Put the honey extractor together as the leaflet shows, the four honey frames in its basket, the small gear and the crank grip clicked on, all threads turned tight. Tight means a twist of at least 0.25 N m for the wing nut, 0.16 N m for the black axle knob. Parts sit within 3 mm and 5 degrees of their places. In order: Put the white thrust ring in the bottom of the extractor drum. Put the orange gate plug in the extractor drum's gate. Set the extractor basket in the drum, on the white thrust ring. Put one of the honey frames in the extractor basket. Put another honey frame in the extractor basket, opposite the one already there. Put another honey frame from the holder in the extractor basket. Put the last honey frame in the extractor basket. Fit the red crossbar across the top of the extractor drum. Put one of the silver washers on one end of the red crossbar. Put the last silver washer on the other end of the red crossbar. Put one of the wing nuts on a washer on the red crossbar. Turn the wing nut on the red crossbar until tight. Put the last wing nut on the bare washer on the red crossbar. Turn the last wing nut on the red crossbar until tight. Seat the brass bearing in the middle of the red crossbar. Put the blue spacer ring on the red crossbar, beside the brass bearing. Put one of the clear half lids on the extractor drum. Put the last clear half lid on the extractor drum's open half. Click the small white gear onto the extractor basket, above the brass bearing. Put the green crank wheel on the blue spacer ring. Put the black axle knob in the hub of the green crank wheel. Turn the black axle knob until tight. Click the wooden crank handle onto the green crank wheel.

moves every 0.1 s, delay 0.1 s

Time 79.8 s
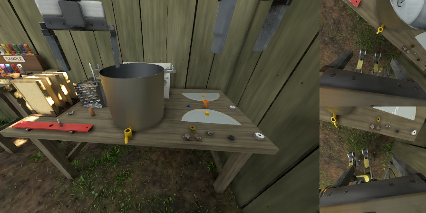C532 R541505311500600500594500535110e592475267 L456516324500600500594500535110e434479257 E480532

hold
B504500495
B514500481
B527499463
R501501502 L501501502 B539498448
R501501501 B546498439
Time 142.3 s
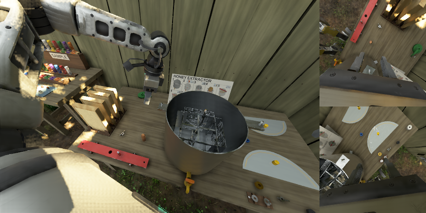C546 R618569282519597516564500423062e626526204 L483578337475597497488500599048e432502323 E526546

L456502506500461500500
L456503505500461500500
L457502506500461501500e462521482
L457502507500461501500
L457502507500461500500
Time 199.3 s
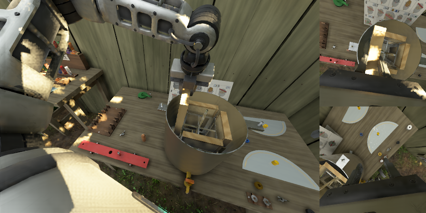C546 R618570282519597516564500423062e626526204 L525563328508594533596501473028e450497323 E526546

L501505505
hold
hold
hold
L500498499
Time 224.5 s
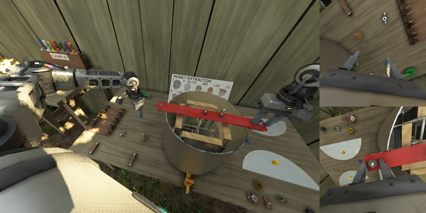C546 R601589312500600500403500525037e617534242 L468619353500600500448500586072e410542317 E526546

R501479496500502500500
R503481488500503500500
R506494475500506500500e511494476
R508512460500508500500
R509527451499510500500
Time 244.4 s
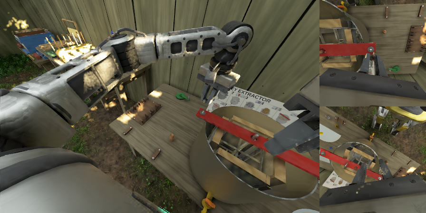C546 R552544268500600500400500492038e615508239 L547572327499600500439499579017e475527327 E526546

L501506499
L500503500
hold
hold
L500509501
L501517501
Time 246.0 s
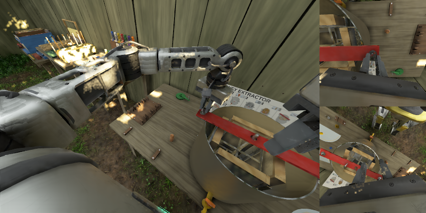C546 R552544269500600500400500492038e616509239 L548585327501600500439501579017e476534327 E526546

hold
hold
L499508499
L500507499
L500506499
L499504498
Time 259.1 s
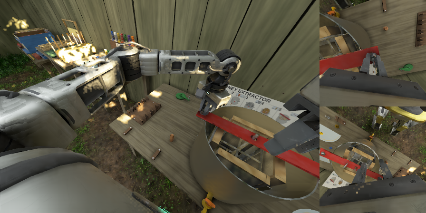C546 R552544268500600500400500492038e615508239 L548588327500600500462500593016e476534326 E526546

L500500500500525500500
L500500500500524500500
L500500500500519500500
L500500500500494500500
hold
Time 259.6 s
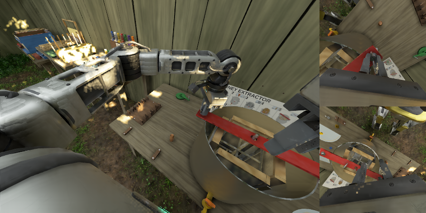C546 R552544268500600500400500492038e615508239 L548588327500600500500500600016e476534326 E526546

hold
hold
hold
L500500500500507500500
L500500500500515500500
L500500500500519500500
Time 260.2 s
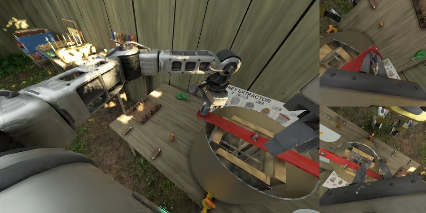C546 R552544268500600500400500492038e615508239 L548588327500600500496500600016e476534326 E526546

L500500500500520500500
L500500500500520500500
L500500500500520500500
L500500500500521500500
L500500500500520500500
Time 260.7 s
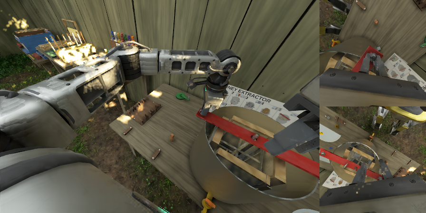C546 R552544268500600500400500492038e616508239 L548588327500600500528500596016e476533326 E526546

L500500500500513500500
hold
hold
L500500500500503500524
hold
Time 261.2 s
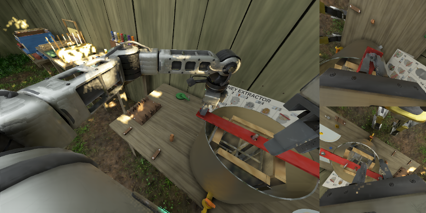C546 R552544268500600500400500492038e615508239 L548588327500600500544500590016e476533326 E526546

hold
hold
hold
L500499500
R501501501 L500497500
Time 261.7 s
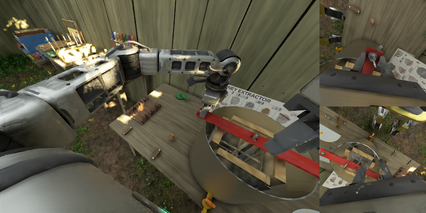C546 R552544268500600500400500492038e615508239 L548588327500600500546500589040e476533326 E526546

R505507505 L500490500
R510516510 L499482501
R518527518500498500500 L494480503500498500500
R524536525500497500500 L486484506500496501500
R527541527500497500500 L471496512501493501500
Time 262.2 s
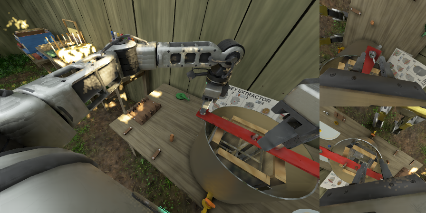C546 R558553274500600500400500490038e617514238 L546581327500600500544500590040e475530327 E526546

R526540526500497500500 L457509517501489501500
R520531521 L448519519500487501500
R514521515501499499500 L446523520500486502500
R507511508 L445525519500484501500
L445525518500483501500
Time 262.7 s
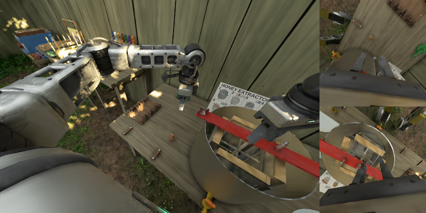C546 R569569285500600500401500487038e620525236 L522588337497600501523500597040e454533330 E526546

L445525517500483500500
L446525517500483500500
L446525517500482500500
L446526517500482500500
L446526518500482499500
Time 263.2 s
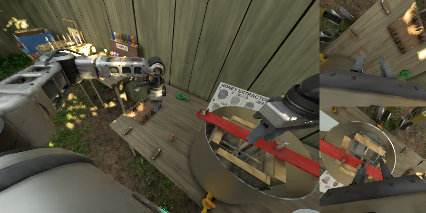C546 R569570285500600500401500487038e620526236 L492602346498600500491500600040e427538326 E526546

L446525519500481499500
L446524520500482499500
L446523521500484500500
L447520521500487500500e478496485
L450516519501490500500
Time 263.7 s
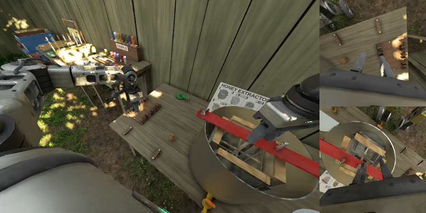C546 R569570285500600500401500487038e620526236 L463615356499600499459500591040e409540316 E526546

L461510515501494500500
L474507509
L488503505
R501500500 L496501502
L500499500500500500500
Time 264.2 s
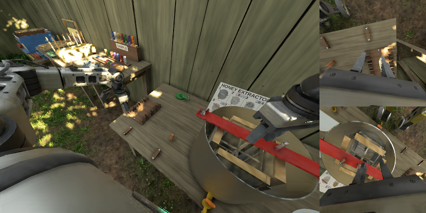C546 R569570285500600500401500487038e620526236 L448619362500600500453500588040e403539312 E526546

L500500500
hold
B499500503
B498500509
B497500516
B496500523
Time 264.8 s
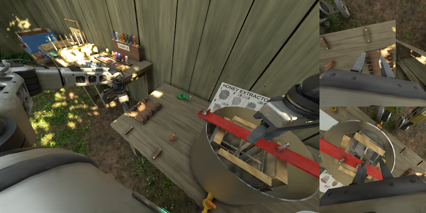C546 R569570285500600500401500487038e620526236 L447619362499600500453500588040e403539312 E526546

R499500500 L499500500 B494500529
R499500500500499500500 B492500536
B491500542
B490499547
L500500500 B489499552
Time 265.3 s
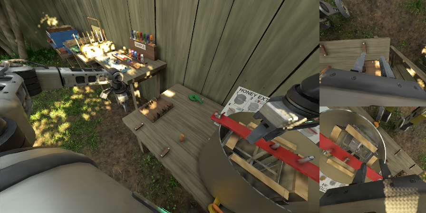C546 R569570285500600500401500486038e621526234 L447619362500600500453500588040e404539314 E526546

R500500500 L500499499500499500500 B488499558
L499499499 B488499563
L499500500 B487499567
B485499571
R500500500 B484499574
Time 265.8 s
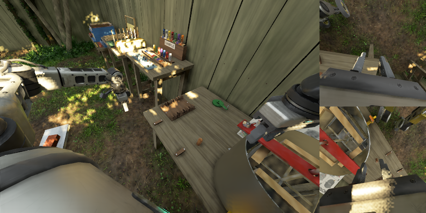C546 R569570285500600500401500486038e621526233 L447619362500600500452500588040e405539314 E526546

B484499577
L499500500 B484499580
B483499583
B483499584
B483499585
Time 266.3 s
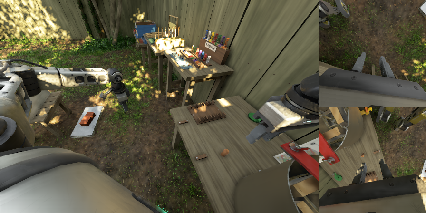C546 R569570285500600500401500486038e621526233 L447619362500600500452500588040e406539315 E526546

R500500500 B483498586
B482498586
B482499585
B483499584
B483499583
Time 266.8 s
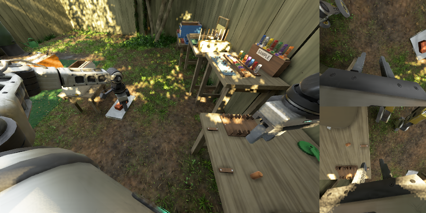C546 R569570286500600500401500486038e621526233 L447619362500600500452500588040e406539315 E526546

B483499581
B484499578
B485499574
L501500500 B486499571
B486499567
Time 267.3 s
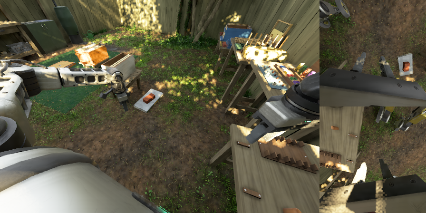C546 R569570286500600500401500486038e621526234 L447619362500600500452500588040e405539314 E526546

B487499563
B488499559
B489499554
B490500548
L501500500 B491500542
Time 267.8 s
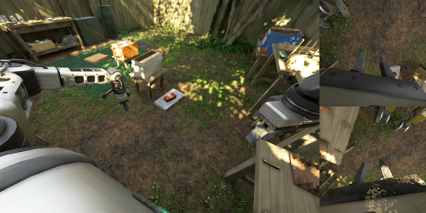C546 R569570286500600500401500486038e621526234 L447619362500600500452500588040e404539313 E526546

B493500536
R501500500 B494500529
L501500501 B495500523
B496500517
R501500499 L501500500500501500500 B498500510
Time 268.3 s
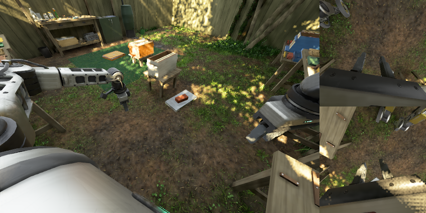C546 R569570286500600500401500486038e620526235 L447619362500600500452500588040e403539312 E526546

B499500503
B493500494
B483500482
R499499498 B471501470
R499499497500501500500 L500498499 B460501459
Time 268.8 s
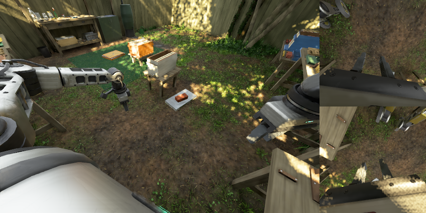C546 R569570285500600500401500486038e621526238 L448620362500600500453500588040e402539311 E526546

L501499500 B450502450
B443503442
R500499499 B438504436
B435504432
L500500500 B434504431
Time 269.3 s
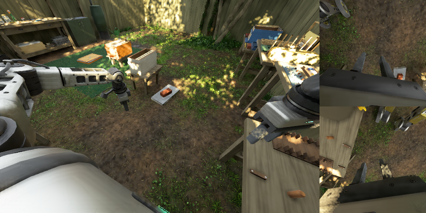C546 R569570285500600500401500487038e621526242 L448619362500600500453500588040e402539313 E526546

R500500499 B435504433
R500500500 B438504436
B443503441
B450503448
B459502457
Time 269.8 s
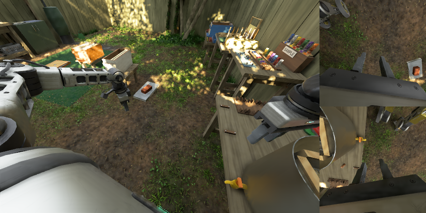C546 R569569285500600500401500487038e621526241 L448619362500600500453500588040e402539313 E526546

B469501467
L499501501 B480500479
R500501502 B491500490
L499501501 B500500492
L499501501 B506500482
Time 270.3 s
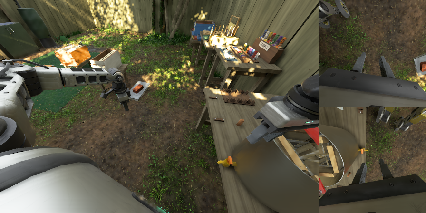C546 R569570285500600500401500487038e620526236 L448619362500600500453500588040e403539312 E526546

L501500500 B509500467
B511499453
R501500499 L502500500 B513499442
B516499434
B517499428
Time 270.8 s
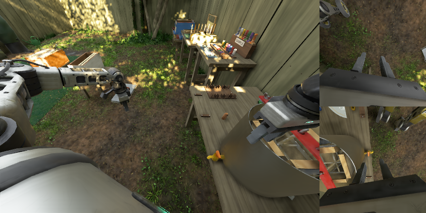C546 R569570285500600500401500487038e620526238 L448619362500600500453500588040e400539309 E526546

B518499426
B517499427
B516499431
B515499437
B513499447
